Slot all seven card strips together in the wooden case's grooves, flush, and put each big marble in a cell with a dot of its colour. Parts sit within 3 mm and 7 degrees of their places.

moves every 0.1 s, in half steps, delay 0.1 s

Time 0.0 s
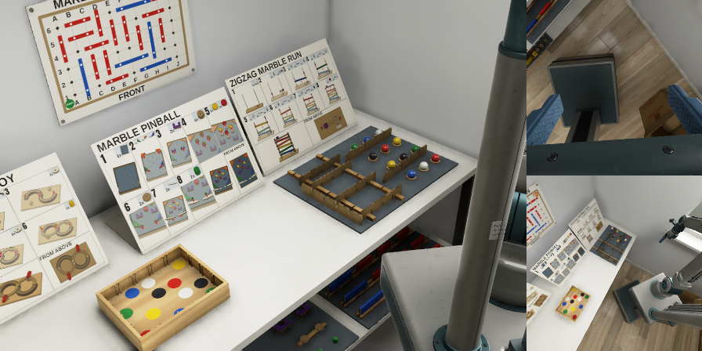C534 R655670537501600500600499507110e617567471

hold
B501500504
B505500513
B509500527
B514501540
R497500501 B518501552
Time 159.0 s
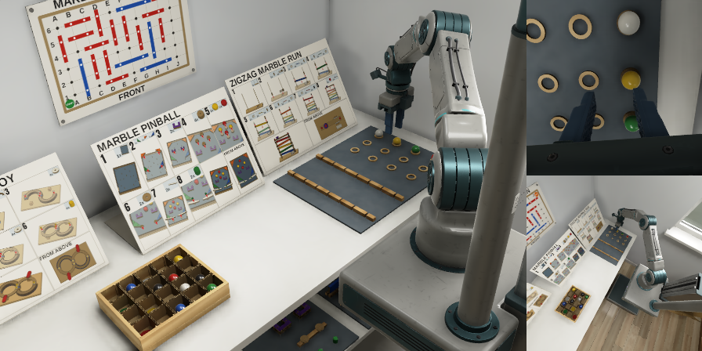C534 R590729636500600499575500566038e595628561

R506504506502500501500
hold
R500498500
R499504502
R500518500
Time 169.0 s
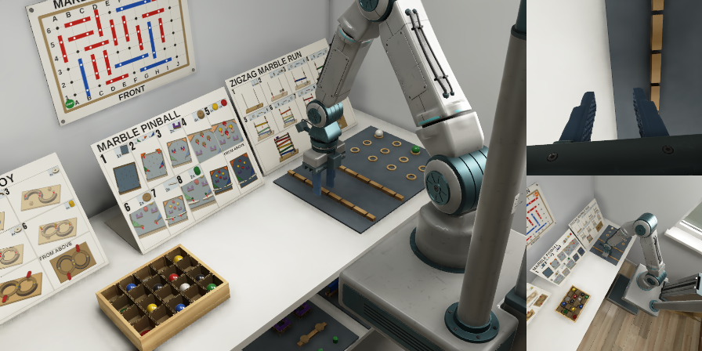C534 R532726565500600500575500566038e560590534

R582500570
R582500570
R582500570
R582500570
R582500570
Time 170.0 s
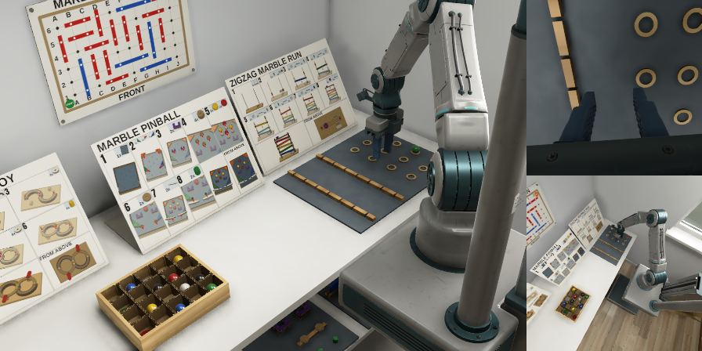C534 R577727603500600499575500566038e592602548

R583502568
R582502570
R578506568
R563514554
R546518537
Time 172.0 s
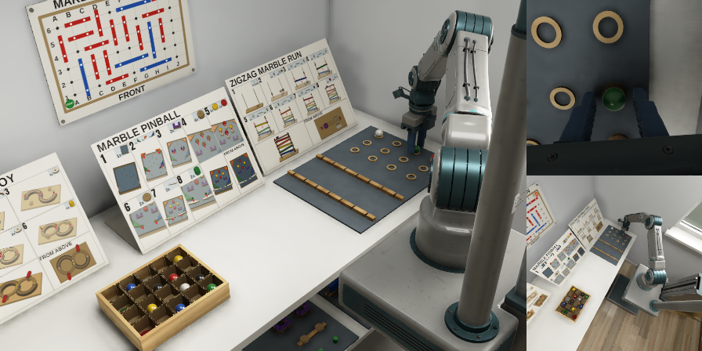C534 R604740625500600500575500566038e605625558

R501504498
hold
R500500500500500500462
hold
hold
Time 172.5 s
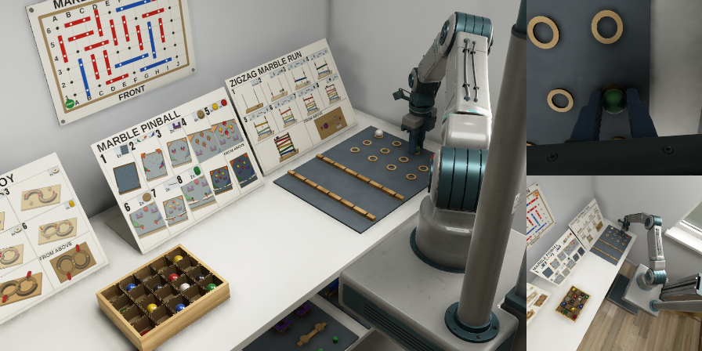C534 R604741625500600500575500566023e605625558

hold
R500494500e507498497
R500468500e506480490
R496440495e499458483
R473426479e486436473
R448432459e475426468
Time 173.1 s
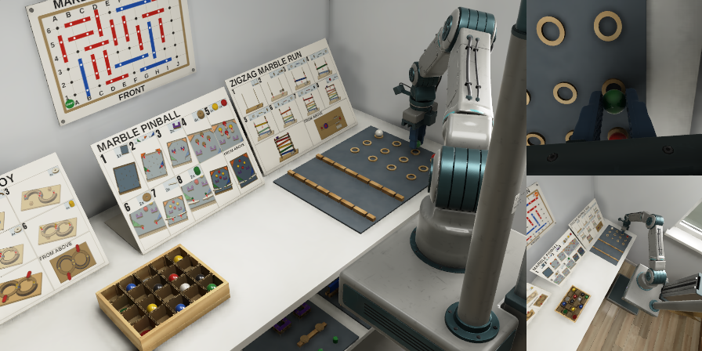C534 R603732624500600500575500566023e604616554

R428454445498500499500e465432469
R417478436
R413496431
R413500431
R413500431
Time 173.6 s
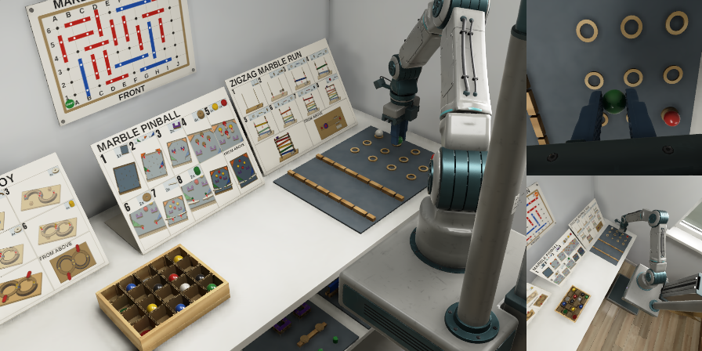C534 R582724608500600500575500566023e592601547

R413500431
R413500431
R413500431
R413500431
R412500433
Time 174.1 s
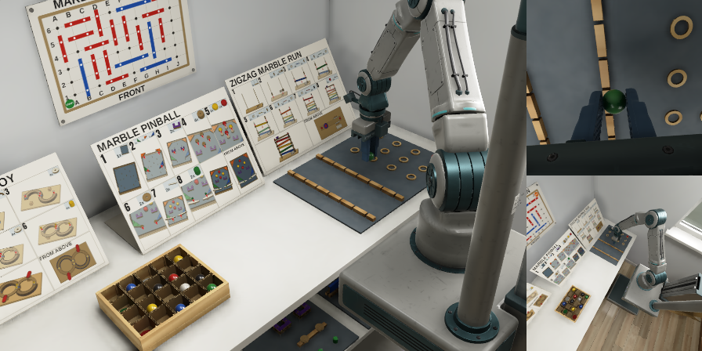C534 R558724589500600500575500566023e577594541

R413502431
R413502431
R413500431
R413500431
R413500431
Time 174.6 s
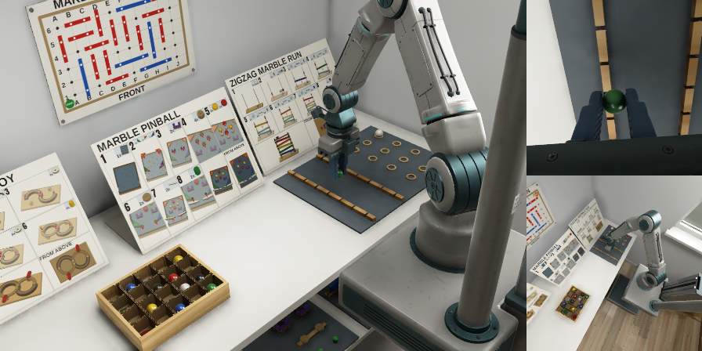C534 R534724571500600500575500566023e559590533

R413500431
R413500431
R413500431
R413500431
R413500431e445506467
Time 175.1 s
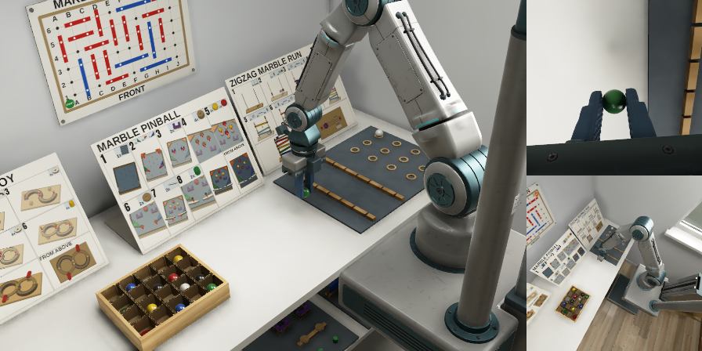C534 R510725552500600500575500566023e542589523

R413502431e448508466
R413502431
R413500431
R413498431
R413500431
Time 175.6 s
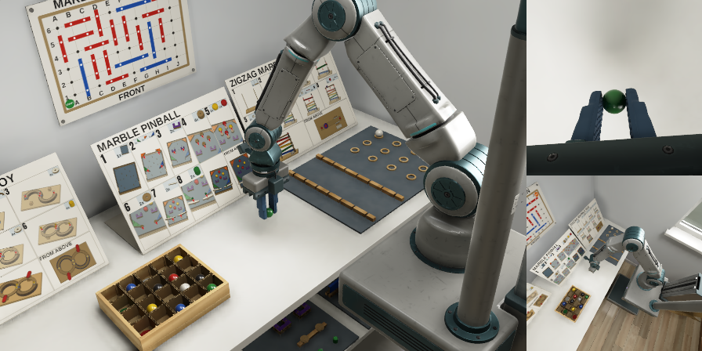C534 R486725533500600500575500566023e528592512

R415502432498500499500
R415500432
R413500431
R413500431
R413500431
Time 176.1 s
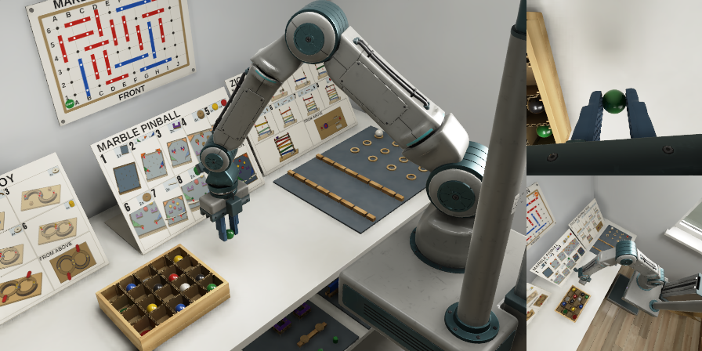C534 R462725514500600500575500566023e514599501

R412500433
R415500432
R415500432
R413500431
R413502431
